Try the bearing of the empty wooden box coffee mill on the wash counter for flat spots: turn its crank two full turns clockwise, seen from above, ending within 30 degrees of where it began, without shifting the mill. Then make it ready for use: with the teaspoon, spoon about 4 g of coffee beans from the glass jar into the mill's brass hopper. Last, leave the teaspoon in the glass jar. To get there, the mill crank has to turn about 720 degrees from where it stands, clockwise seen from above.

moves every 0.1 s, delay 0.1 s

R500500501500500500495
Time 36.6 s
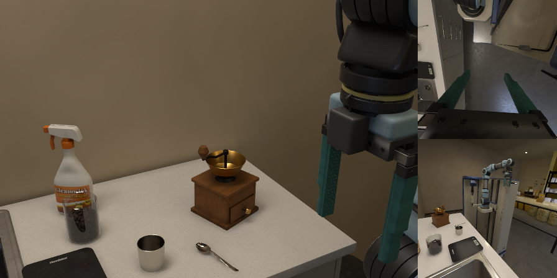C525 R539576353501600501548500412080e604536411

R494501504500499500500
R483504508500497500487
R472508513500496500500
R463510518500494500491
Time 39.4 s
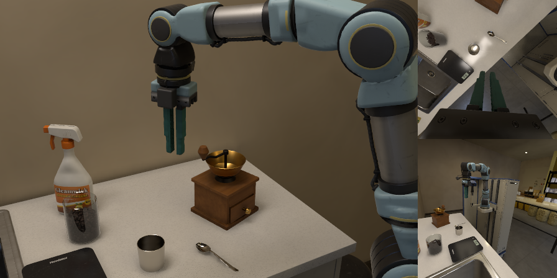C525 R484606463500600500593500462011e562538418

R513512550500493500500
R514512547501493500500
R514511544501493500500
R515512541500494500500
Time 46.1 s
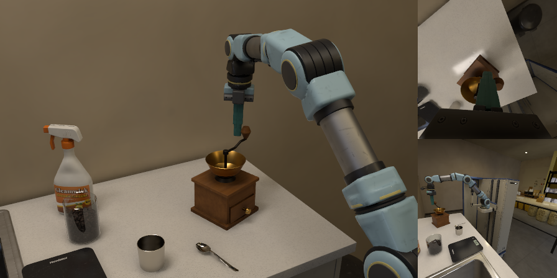C525 R524639555500600500599500488000e551564472

R530499456
R519499450
R503499446
R491499447
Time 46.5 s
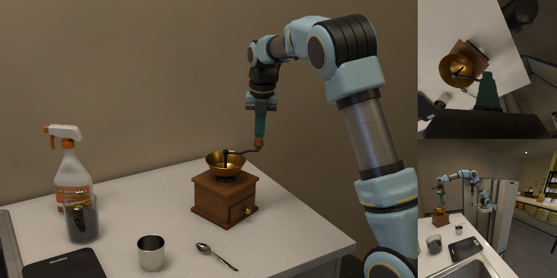C525 R535638539499600500599501489000e559549455

R477500452
R467499460
R460499471
R460499483
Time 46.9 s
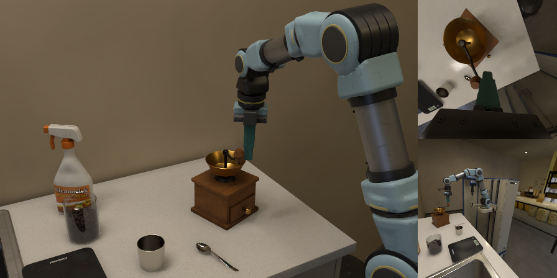C525 R524638517500600500599500489000e561543441

R463500493
R468500500
R474500503
R480499505
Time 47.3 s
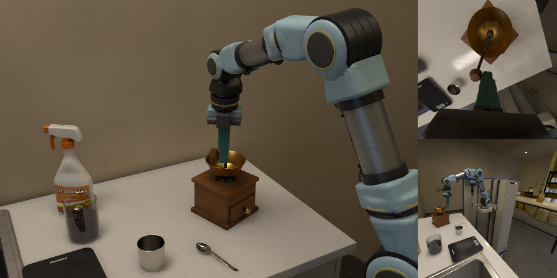C525 R510638514500600500599500489000e555545442

R486499505
R491500504
R495499502
hold
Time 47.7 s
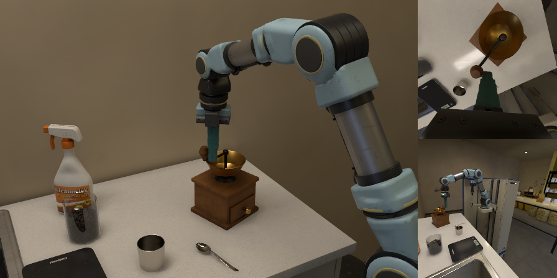C525 R503638516500600500599500488000e551547444

hold
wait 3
R502499501
hold
hold
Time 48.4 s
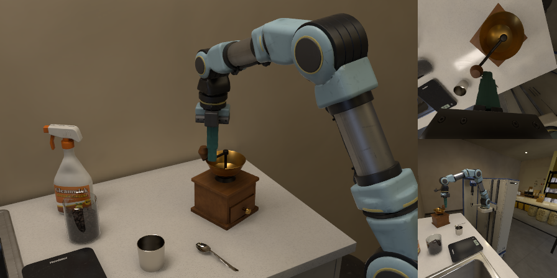C525 R503638516500600500599500488000e551547445

hold
R501490499
R501480498500499500510
R499474494501497501506
R496476488502495501509
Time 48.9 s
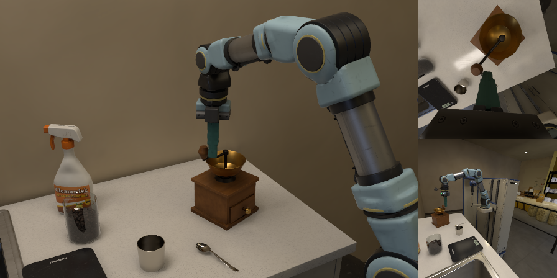C525 R503634516500600500599500489002e552547444

R491486480505490501500
R487499474507486502512
R487512473507485503500
R489522475507485503505
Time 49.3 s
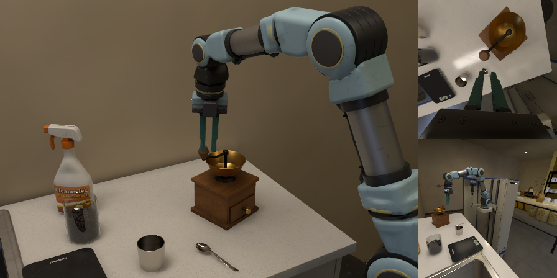C525 R500628510498600505600502500015e557542436

R490534477507484502500
R491542478507485502505
R494544480506485502500
R499541482506485503500
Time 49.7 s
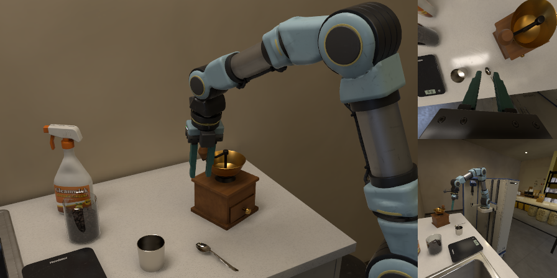C525 R495643498491598515596504526028e559540431

R504538482507485503500
R509536482507486503500
R514535482507485502500
R520533483507485502500
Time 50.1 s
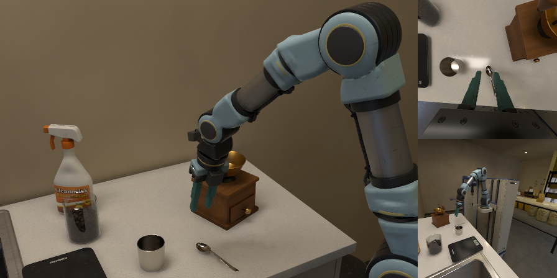C525 R496660490483596522588504548028e559540430

R523531483507485503500
R523528484507486503500
R519523486505488502500
R514517489504491501500
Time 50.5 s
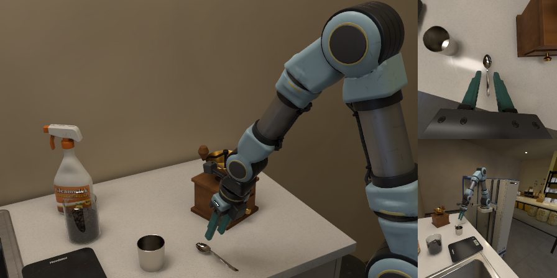C525 R506674483474593527575502566028e560540431

R508509495502495501500
hold
R501499500
hold
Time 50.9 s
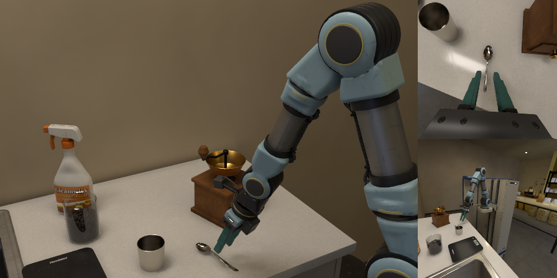C525 R510679480470591528569500573028e559541433

hold
hold
hold
R500500500
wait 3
R500505500
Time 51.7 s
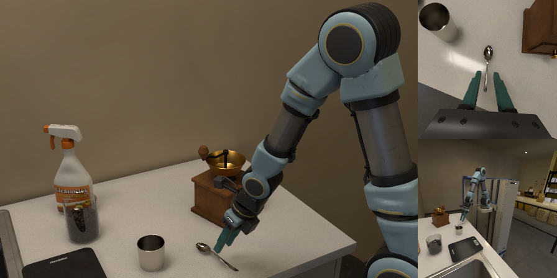C525 R509678480470591528569500573028e559541433

R499512500500500500497
R499517500
R499518499e474510503
R500516499e475510501
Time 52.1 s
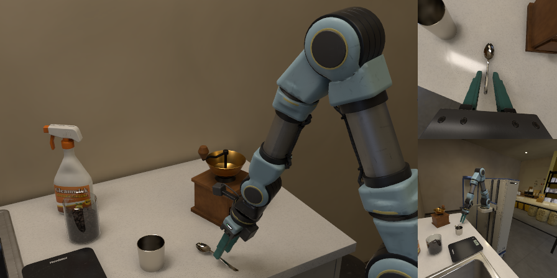C525 R509684480470591528569500572025e554543435

R500513499e481508502
R501509501e488506502
R500506500e492505500
Re495503501
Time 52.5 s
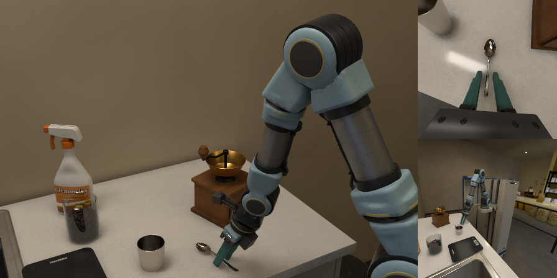C525 R509689480470591528569500573025e546546435

hold
hold
hold
R500502500499500499475
R500500500
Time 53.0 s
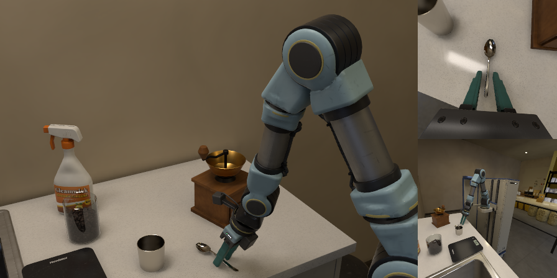C525 R509689480470591528569500573025e546546435

R500499500500500500500
hold
hold
R500498500
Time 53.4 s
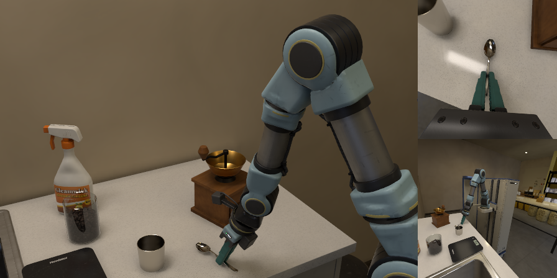C525 R509689480471591528569500572006e546546435

R500490500499501500500
R499480500498502500500
R495472501497504500500
R492468504497505500500
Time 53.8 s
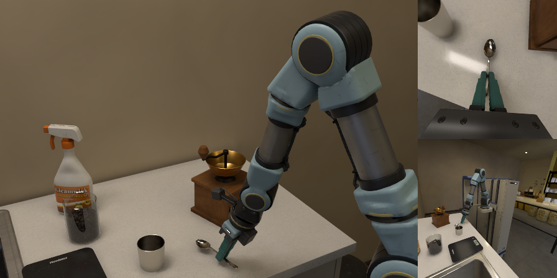C525 R509686480471592528570500572006e551544434

R487467509496507500500
R482468514494508501500
R478468517493510501500
R474465519492511501500
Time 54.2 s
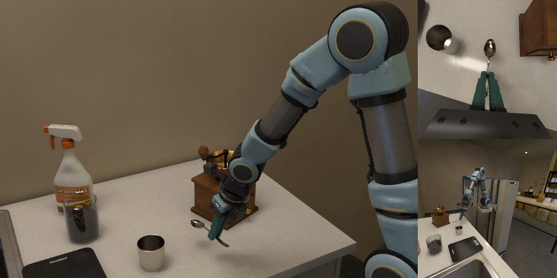C525 R503671483474593524577505564006e564540435

R470463520492511500500
R468465520491512500500
R465469517491513501500
R459476513491513501500
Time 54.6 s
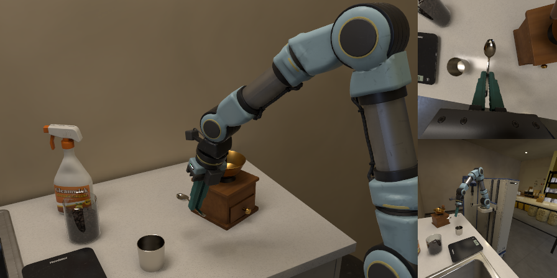C525 R492658491477596518585511551006e565541440

R452482510490514501500
R447488508490515501500
R445491506490515501500
R445492505490515501500
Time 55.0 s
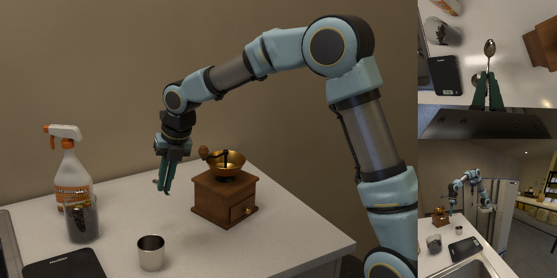C525 R473648496479597508594518530006e554548449

R445492506489515501500
R446493503490515501500
R448495499491514501500
R452496491492512501500
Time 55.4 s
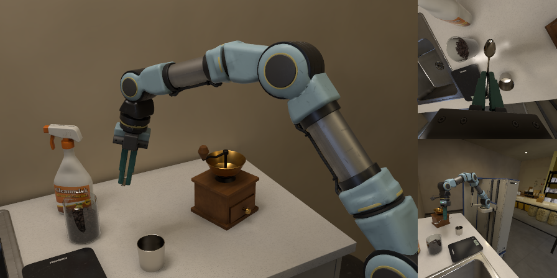C525 R446645498480598496598520501006e536562458

R455498486493511501500
R456499481494510501500
R459501480494509501500
R467501483495507501500
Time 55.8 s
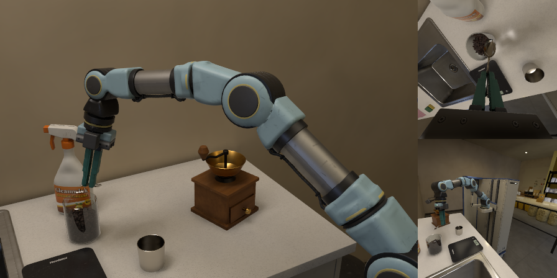C525 R426644493478597489596520482006e520577459

R476500488496505501500
R488499494498503501500
hold
R501498500
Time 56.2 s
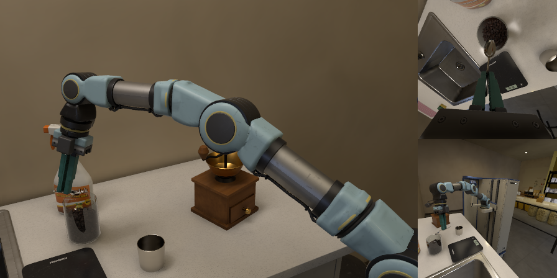C525 R415645487477596485595519474006e511588458

hold
hold
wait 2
R502499500
hold
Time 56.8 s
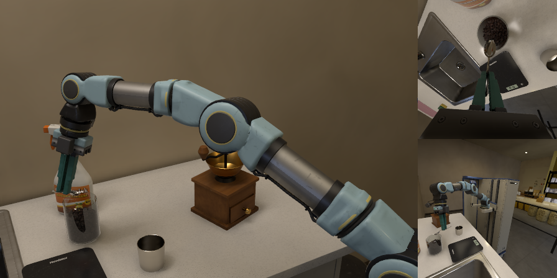C525 R415645487476596485594519473006e511588458

hold
hold
R499500501497503501500
R498502503493506503500
R498505506489508505500
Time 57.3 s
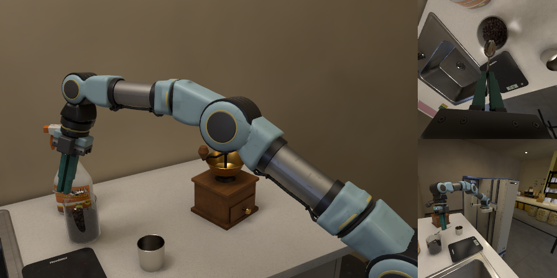C525 R415645488476596484594519471006e512588458

R497505507487510506500
R497506509486511507500
R498507509486511507500
R499508510486512507500
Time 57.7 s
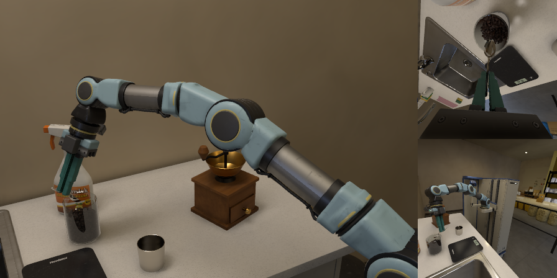C525 R414648491465589471587520455006e515590465

R499508510487512507500
R500508511487511507500
R501510510487510506500
R502513508491507504500
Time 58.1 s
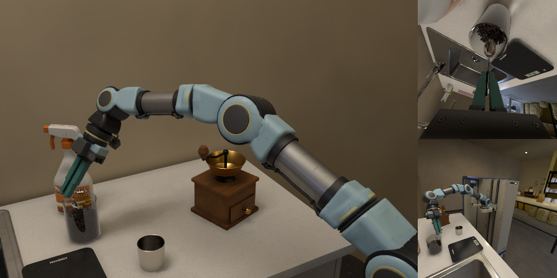C525 R413651494452580463577518439006e521592473

R504514506496504502500
R505515505500501500500
R507514506502500498500
R507510505505499496500
